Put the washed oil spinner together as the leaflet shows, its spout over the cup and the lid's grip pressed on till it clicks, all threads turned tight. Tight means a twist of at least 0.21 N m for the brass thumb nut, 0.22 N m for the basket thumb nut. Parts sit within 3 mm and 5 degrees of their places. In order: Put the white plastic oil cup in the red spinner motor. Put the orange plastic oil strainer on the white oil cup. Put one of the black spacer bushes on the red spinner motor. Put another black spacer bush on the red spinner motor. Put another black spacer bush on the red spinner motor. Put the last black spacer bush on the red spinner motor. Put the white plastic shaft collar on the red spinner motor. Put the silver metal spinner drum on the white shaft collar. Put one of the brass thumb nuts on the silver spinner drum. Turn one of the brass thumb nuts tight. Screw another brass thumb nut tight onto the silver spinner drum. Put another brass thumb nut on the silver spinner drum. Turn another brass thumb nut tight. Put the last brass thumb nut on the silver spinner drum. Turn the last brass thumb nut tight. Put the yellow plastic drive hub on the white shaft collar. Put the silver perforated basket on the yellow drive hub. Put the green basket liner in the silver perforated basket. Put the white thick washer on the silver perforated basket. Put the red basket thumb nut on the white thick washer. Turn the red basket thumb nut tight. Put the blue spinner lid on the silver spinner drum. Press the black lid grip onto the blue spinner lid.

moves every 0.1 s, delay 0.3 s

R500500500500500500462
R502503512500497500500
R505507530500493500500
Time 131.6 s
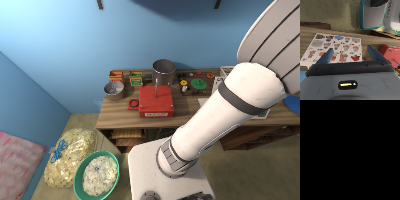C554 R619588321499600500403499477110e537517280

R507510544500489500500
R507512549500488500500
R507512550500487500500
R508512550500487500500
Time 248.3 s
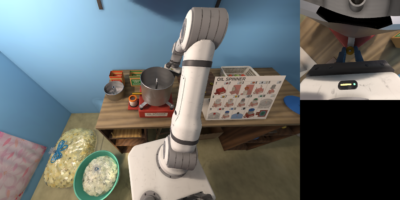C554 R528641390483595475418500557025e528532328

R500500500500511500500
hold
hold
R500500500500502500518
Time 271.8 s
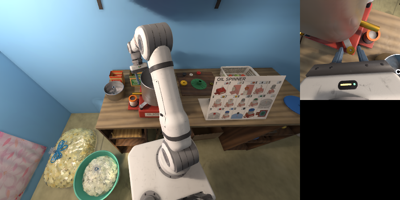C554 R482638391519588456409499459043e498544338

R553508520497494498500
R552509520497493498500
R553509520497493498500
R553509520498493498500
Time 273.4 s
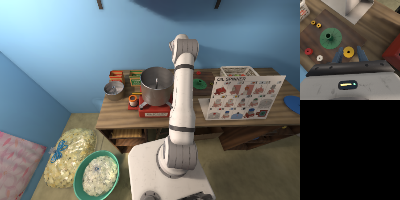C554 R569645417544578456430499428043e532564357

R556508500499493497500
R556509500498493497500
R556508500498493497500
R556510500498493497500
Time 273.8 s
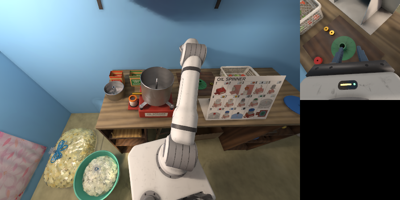C554 R593649418552575459438500422043e542569359

R553512500499494497500
R541517500499495497500
R527519501500496498500
R513513501500497499500
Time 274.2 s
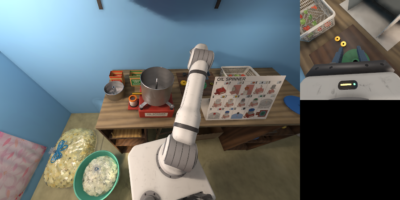C554 R617653417558572462446499416043e553576359

hold
hold
hold
hold
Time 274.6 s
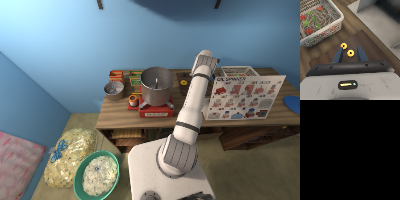C554 R630660417562570465451500413043e559583359

R499512499
R499523499
R500527500
R500520500
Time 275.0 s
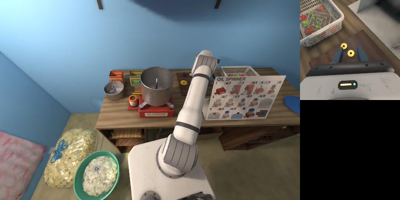C554 R630660417562570465451500413043e559583359

R500512499
hold
R500500500
hold
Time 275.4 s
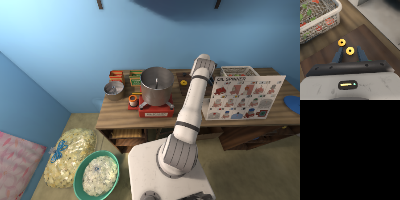C554 R630670417562570465451500413043e560588361

R500500500500500500477
hold
hold
hold
hold
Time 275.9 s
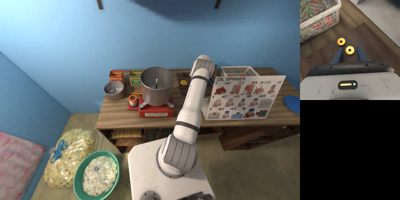C554 R630671417562570465451500413039e560589361

hold
R499497499
R498486498500503500500
R495474497500506500500
R485472493500511500500
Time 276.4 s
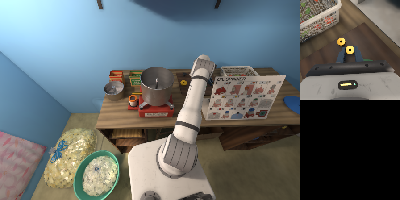C554 R630671417562570465451500413025e560589361

R475478487500516499500
R469485484500519499500
R468488484500520500500
R467491483500520501500
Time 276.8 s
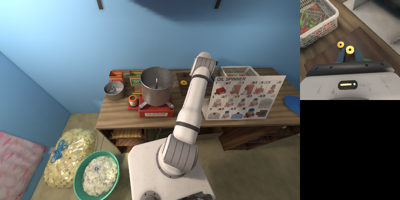C554 R627663415559570460444500417025e559585360

R466492483500520501500
R465492483500520500500
R465492483500520500500
R466492482500520500500
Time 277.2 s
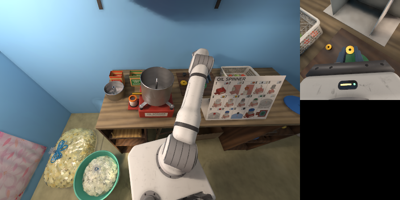C554 R613657409546570445423500436025e555582360

R467492481500520501500
R467492480500520501500
R467492480499519500500
R467492480499519500500
